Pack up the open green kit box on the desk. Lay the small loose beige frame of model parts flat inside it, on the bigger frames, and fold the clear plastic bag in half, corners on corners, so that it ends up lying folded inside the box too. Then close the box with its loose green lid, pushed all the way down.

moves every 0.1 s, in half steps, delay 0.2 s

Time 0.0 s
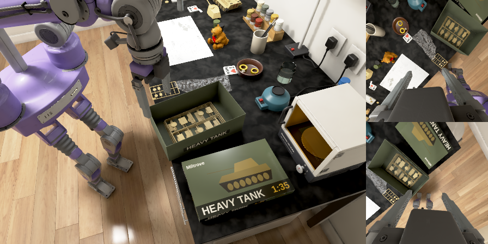C553 R479614350500600500452500413080e379563374 L499599444500600500452500413080e397547458

hold
R502492499e500492500 L500492500e500492500
R503474497e499470498 L502476499e500474500
R504458499499500498500e496442498 L504460499499500498500e499454498
R504456499e493428498 L506456498e497444497
R502464499e493428498 L502462499e497444497
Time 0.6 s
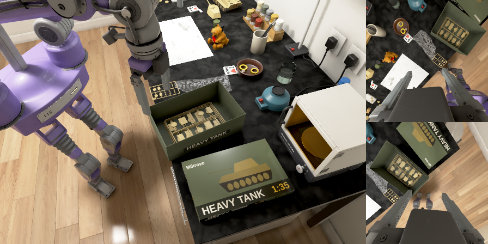C553 R479609350501600500452500412080e379561374 L499595443500600500452500413080e397545458

R498478501501500502500e493442498 L498478501501500502500e495456497
R495496504e496470498 L494496502e496478498
R493506504501500502500 L494504502501500502500
hold
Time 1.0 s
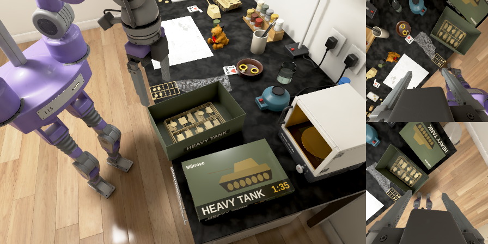C553 R479602349501600500452500413080e378546373 L499588443501600500452500413080e396533458

hold
hold
R502514517500494500500 L496500514
R497530542500488500500 L482502534
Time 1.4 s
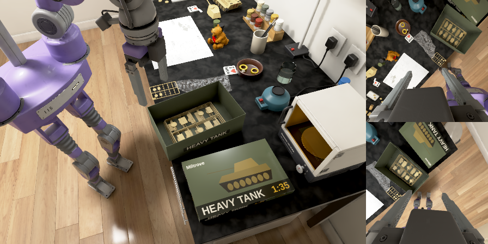C553 R478603350500600500452500413080e377545373 L498588444500600500452500413080e396533458

R488540566500482500500 L468500555
R485548580500478500500 L460498567
R487554586500476500500 L457498572
R488558587500476500500 L458500574
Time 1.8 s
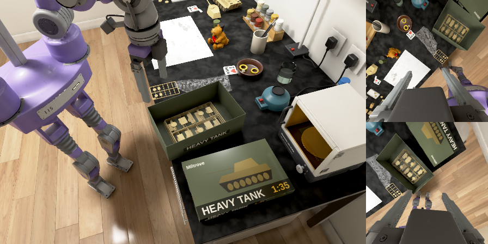C553 R477610361500600500461500408080e375543376 L494589453500600500451500413080e391532459

R487558586500476500500 L460500572
R487556586501476502500 L462500565
R487556586501476502500 L468500552
R487558586500476500500 L481500536
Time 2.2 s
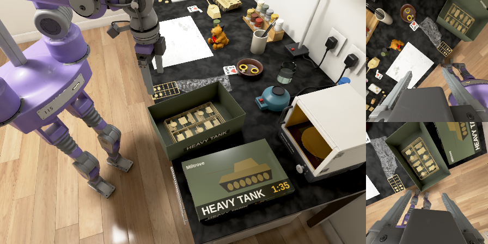C553 R474623380500600500479500402080e372541381 L484589469500600500452500413080e381530460

R488558587500476500500 L492498518
R488558587501476502500
R487558586501476502500 L500500500
R486556587500474500500
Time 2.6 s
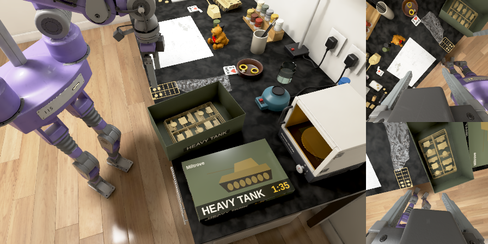C553 R471636399500600500498500400080e373541386 L480588475500600500451500413080e378530459

R486556587500476500500
R489560584500476500500
R495570573501480502500
R502582560501484502500
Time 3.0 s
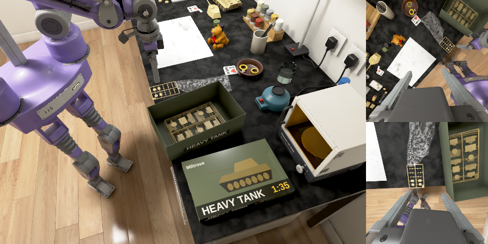C553 R468649419500600499516499401080e377544393 L480588475500600500452500413080e378530460

R512590538
R517590520500496500500
R515574508
R511550504
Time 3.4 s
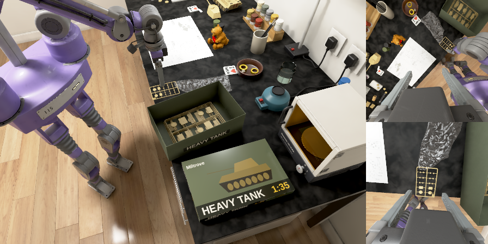C553 R469668430500600500526500403080e387553400 L480588475500600500452500413080e378530459

R506526500
hold
hold
hold
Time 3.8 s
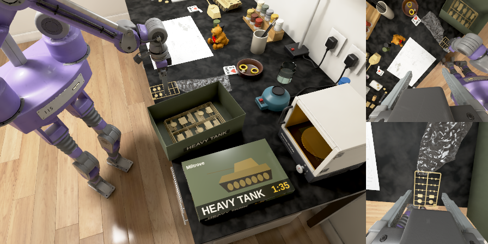C553 R471678431499600499527500404080e393560402 L481588475500600500452500413080e378530460

R500516503495500497500
R498532507488500495500
R498536504488500495500
R500532500
R502520496501500502500
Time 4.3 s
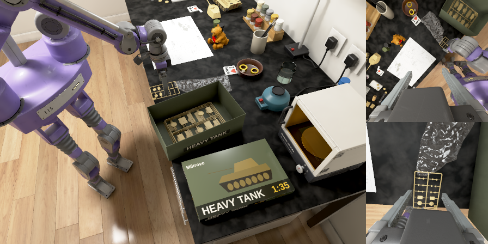C553 R471681431501600495527495404080e394562404 L480588475500600500452500413080e378530460

R502512493507500502500
R502514493507500502500
R502514493507500502500
R500514497507500502500
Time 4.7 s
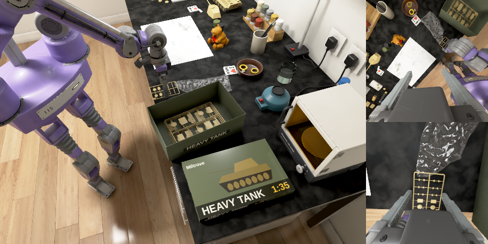C553 R471685431502600496527496404080e396564405 L480588475500600500452500413080e378530459

hold
hold
R500500500493500498500
R498492501487500498500
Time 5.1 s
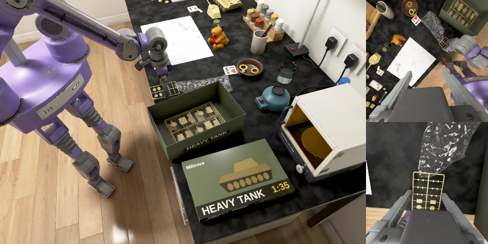C553 R471685431501600500527500404080e396564403 L480588475500600500452500413080e378530459

R498496501487500498500
R500504500
R500508497500500500500
R503512495506500500500
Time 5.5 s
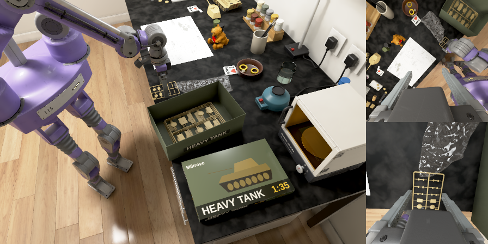C553 R470685431502600494527493404080e395563405 L481588475500600500452500413080e378530459

R503514495508500501500
R503514495507500502500
R502512496504500502500
hold
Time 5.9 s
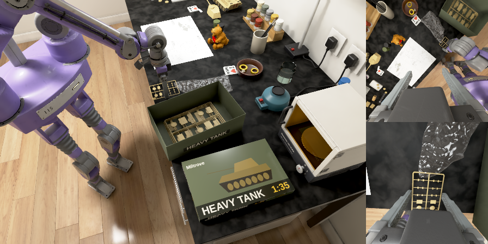C553 R470685431501600499527498404080e396564404 L480588475500600500452500413080e378530459

hold
R502506499500500500496
R501502502
R501500502
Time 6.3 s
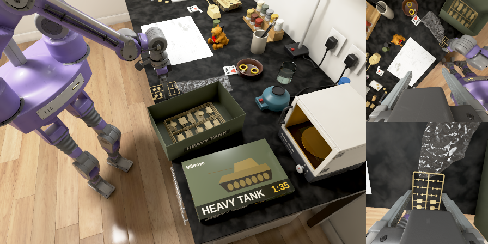C553 R471685431500600500527500404080e396564403 L480588475500600500452500413080e378530459

hold
R500500500500500500506
R499498498
R495482494
R494462487
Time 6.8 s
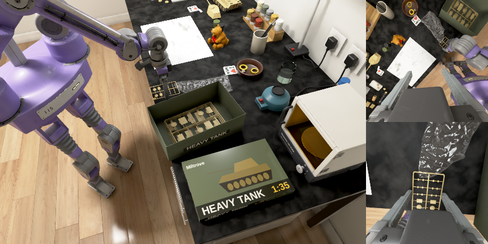C553 R471685431500600500527500404079e396564403 L481588475500600500452500413080e378530459

R510444472
R528430459
R537422454
R540422452
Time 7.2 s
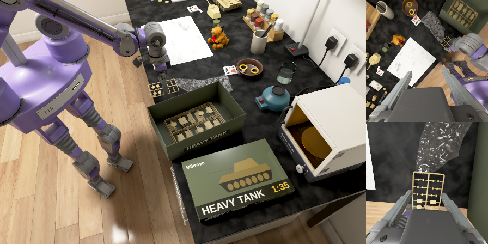C553 R471678428500600500527500404079e393559401 L480588475500600500452500413080e378530459

R542428445
R545438436500496500500
R549456425500492500500
R554476419499492498500
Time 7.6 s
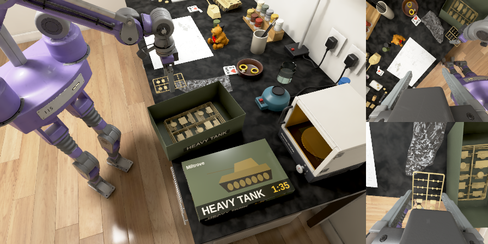C553 R480661416500600500527500404079e390555395 L480588475500600500452500413080e378530459

R555488414499490498500
R555496414500488500500
R554508416500488500500
R549524423499488498500
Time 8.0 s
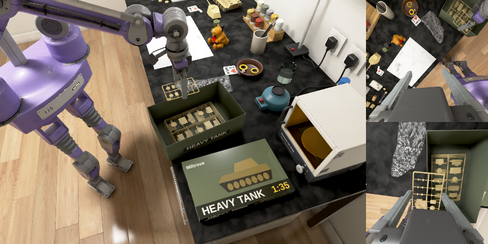C553 R491654399500600500533500406079e394559389 L481588475500600500452500413080e378530459

R533552447500492497500
R516576473
R506570492
R502550499
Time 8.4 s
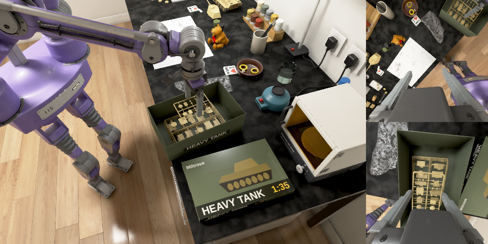C553 R502660383500600501541501409079e402569383 L481588475500600500452500413080e378530460

R498526501
R498508501
hold
hold
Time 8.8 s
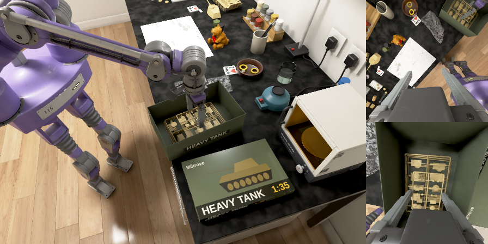C553 R502671382501600501541500409079e405574382 L481588475500600500452500413080e378530459

R500516500498498501500
R500532500
R500538500
R500534500
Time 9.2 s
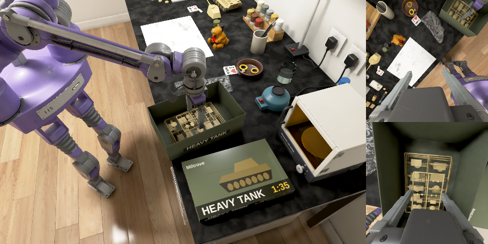C553 R502674382500600500542500409079e405575383 L480588475500600500452500413080e378530459

R500528500
R500520500498500501510
R500512500
hold
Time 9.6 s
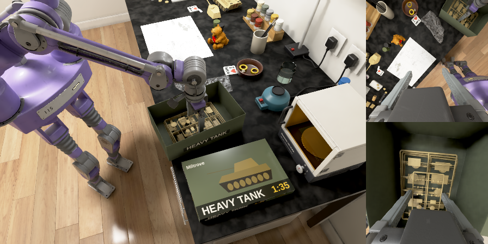C553 R502681382500600500542500409079e407578383 L480588475500600500452500413080e378530459

hold
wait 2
R500476500500496500500
R500452500500490500500
R498432501499478498500
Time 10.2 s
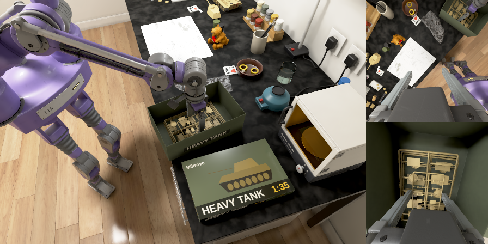C553 R502681382500600500542500409080e408580383 L480588475500600500452500413080e378530459

R497422505500470497500
R496420511500466497500
R493428517497464497500
R490442525497464497500
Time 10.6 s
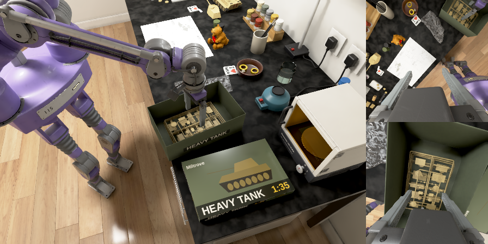C553 R502668383501600500555499417080e404572383 L481588475500600500452500413080e378530459

R485458534500464497500
R480476544500464497500
R475492554497464497500
R473500558497464497500
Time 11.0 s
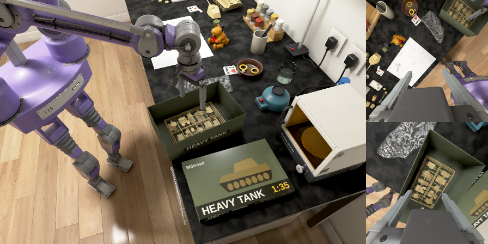C553 R500654388503600499576497435080e398564385 L480588475500600500452500413080e378530459

R475502559499464498500
R483506560499464498500
R499514562500464497496
R521526567500466497500
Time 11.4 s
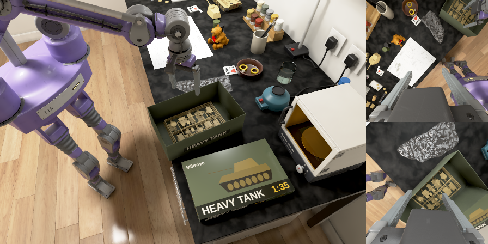C553 R494653400506600499591494459080e394558390 L480588475500600500452500413080e378530459

R544536568499466498500
R556542570499466498496
R562546571500466497500
R562546568500468497496
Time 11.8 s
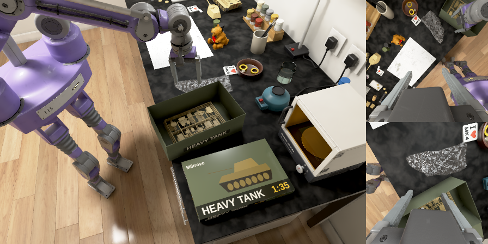C553 R498659415508600500599493485076e398564396 L480588475500600500452500413080e378530459

R558542564499470496500
R546534550499476496496
R532524536500484497500
R516512518502492499496
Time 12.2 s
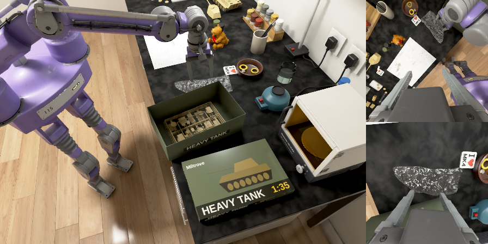C553 R511669430509600501599491510068e408584403 L481588475500600500452500413080e378530460

hold
R500500500500500500496
hold
hold
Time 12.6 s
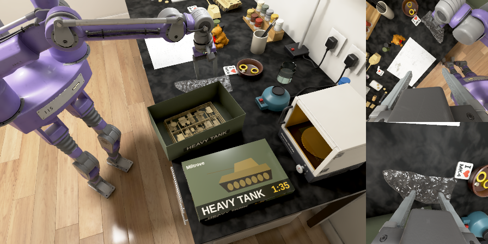C553 R516672435510599502598490518060e410594406 L481588475500600500452500413080e378530459

R499520498500504500500
R496540498500508500500
R496546498499508498500
R497544500499506498500
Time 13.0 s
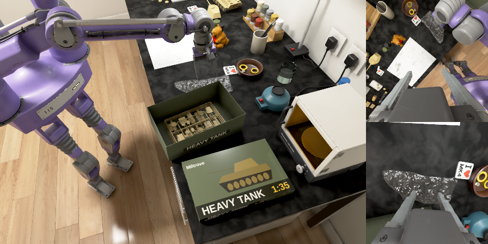C553 R516674435510600502598490516056e411594406 L480588475500600500452500413080e378530459

R498536501
R498524501
R493514498500500506500
R485508498499500511500
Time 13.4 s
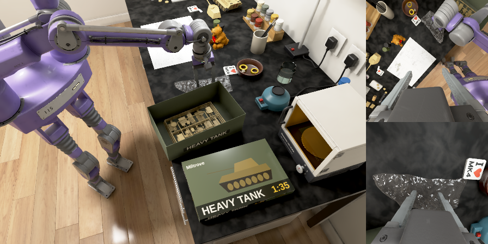C553 R515683435511599501599489512056e411597407 L481588475500600500452500413080e378530459

R485508498499500514500
R486506499499500514500
R490504498
R496502498500500500497
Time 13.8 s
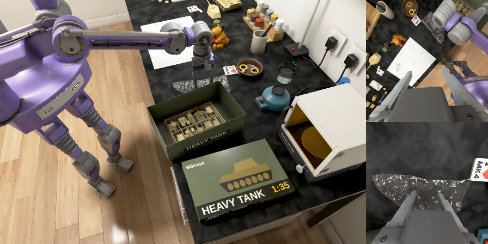C553 R512685435503600500599497512056e412602407 L480588475500600500452500413080e378530459

R500502500500500500500
R500502500500500500496
R501502502500500500496
hold
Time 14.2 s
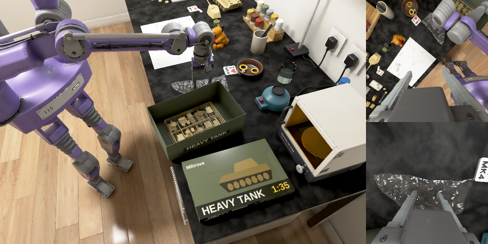C553 R511685434500600500599500512053e412605407 L480588475500600500452500413080e378530459

R500502500500500500496
hold
R502502499500500500496
hold
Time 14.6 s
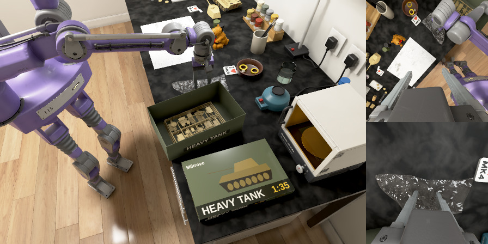C553 R511685434500600500599500512045e412605407 L480588475500600500452500413080e378530459

R500502500500500500496
hold
R500502500500500500496
hold
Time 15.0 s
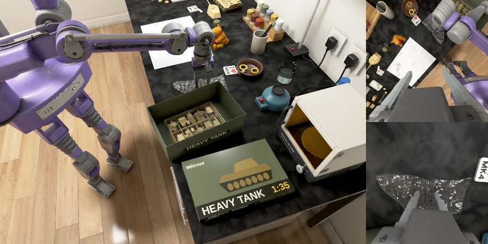C553 R511685434500600500599500512037e412605407 L480588475500600500452500413080e378530459

R503502500500500500496
hold
R500502500500500500497
hold
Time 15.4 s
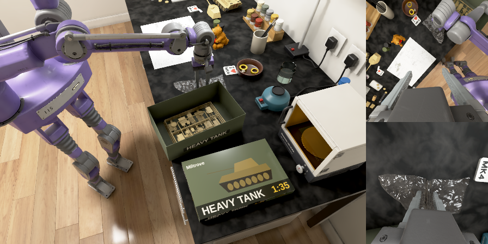C553 R511685434500600500599500512029e412605407 L480588475500600500452500413080e378530459

hold
R500502500500500500496
hold
R500502500500500500496
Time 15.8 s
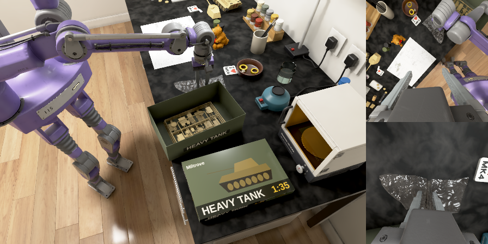C553 R511685434500600500599500512026e412605407 L480588475500600500452500413080e378530459

hold
R502502499500500500496
hold
R500502500500500500496
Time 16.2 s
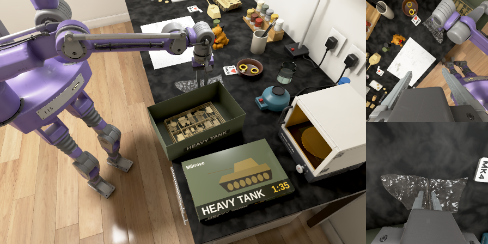C553 R511685434500600500599500512019e412605407 L480588475500600500452500413080e378530459

hold
R501502502500500500497
hold
R500502500500500500497
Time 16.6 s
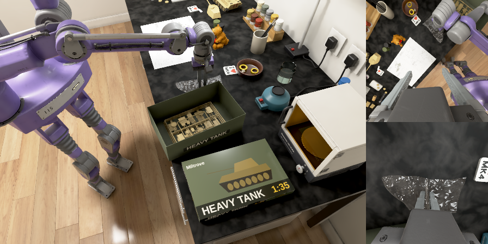C553 R511685434500600500599500512011e412605407 L480588475500600500452500413080e378530459

hold
R500500500
R500486500
R502466499
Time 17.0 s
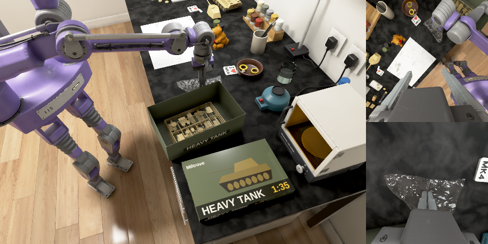C553 R511685434500600500599500512002e412605407 L480588475500600500452500413080e378530459

R500444500
R500430500
R501424502
R498428501
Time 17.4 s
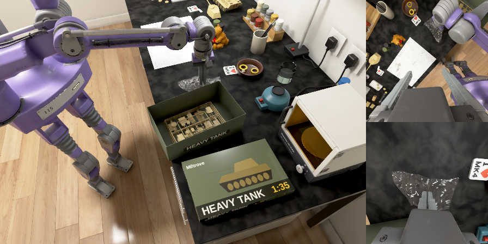C553 R511678434500600500599500512002e412601407 L481588475500600500452500413080e378530459

R498444501
R500460500
R500480500
hold
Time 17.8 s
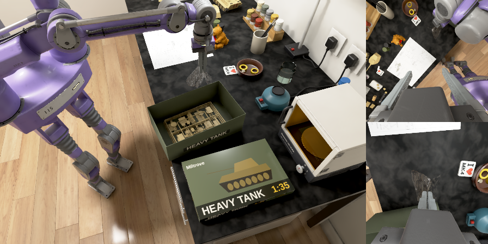C553 R511663434500600500599500512002e411596407 L480588475500600500452500413080e378530459

hold
hold
hold
hold
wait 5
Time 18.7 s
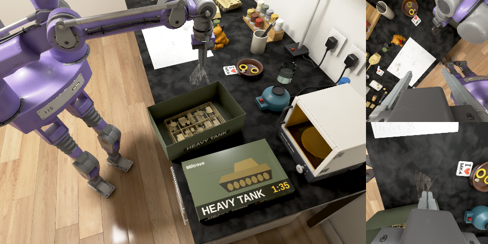C553 R511661434500600500599500512002e411595407 L480588475500600500452500413080e378530459

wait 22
R493500495500508500500
R485498489500518500500
R477498486500526500500
R471498482500532500500
R469498479500536500500
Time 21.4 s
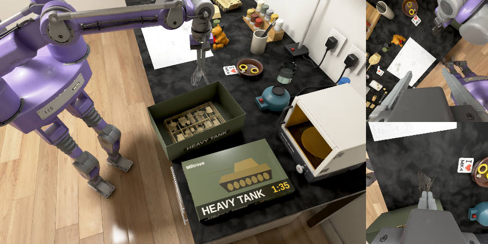C553 R509660433500600500600500503002e409590406 L481588475500600500452500413080e378530459

R467498478500536500500
R469498479500536500500
R469498479500536500500
R467498481501536502500
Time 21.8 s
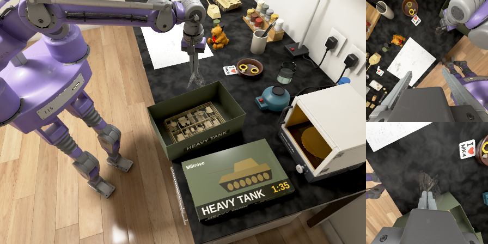C553 R502660428501600500597499476002e404576403 L481588475500600500452500413080e378530459

R467498481500536503500
R469498479498536501500
R469498479500536500500
R469498479500536500500
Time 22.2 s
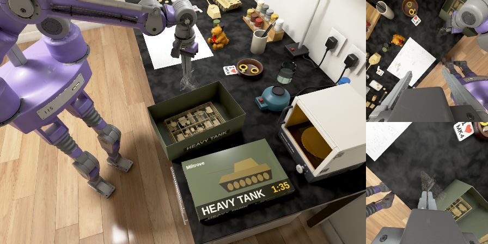C553 R495660424500600500587500450002e400568400 L480588475500600500452500413080e378530459

R469498479500536500500
R469498479500536500500
R469498479500536503500
R469498479500536503500
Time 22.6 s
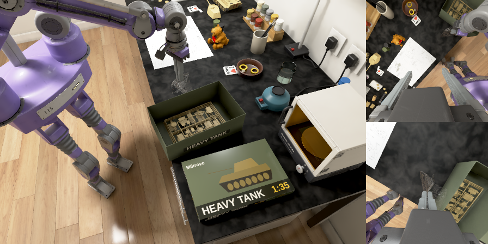C553 R488659419501600500569500428002e395561397 L480588475500600500452500413080e378530459

R472498477500534500500
R486498462500528500500
R502500445500520500500
R517500437500510500500
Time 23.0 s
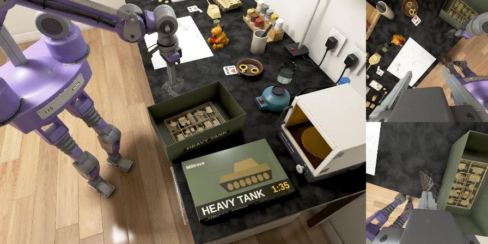C553 R482659414500600500548500412002e391555395 L480588475500600500452500413080e378530459

R526502438
R527504439
R527508442
R525514444
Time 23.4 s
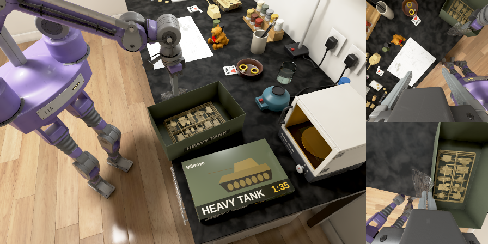C553 R485659401500600500542500409002e392556390 L481588475500600500452500413080e378530459

R524520445
R522526452
R520530459500500500500
R516530467505500503500
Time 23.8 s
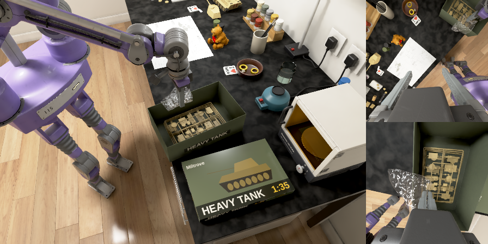C553 R491663388500600500542500409002e396560385 L480588475500600500452500413080e378530460

R512528474512500505500
R510526478515500505500
R508522482517500507500
R508520485518500508500
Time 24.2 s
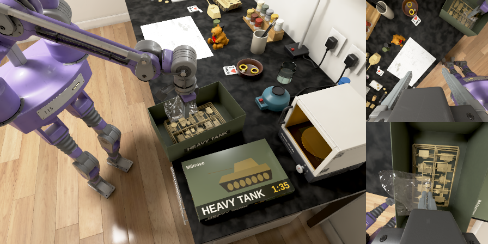C553 R494669381497600507542507409002e401567381 L481588475500600500452500413080e378530459

R508520485517500507500
R508524482514500507500
R510524481512500505500
R509524479508500503500
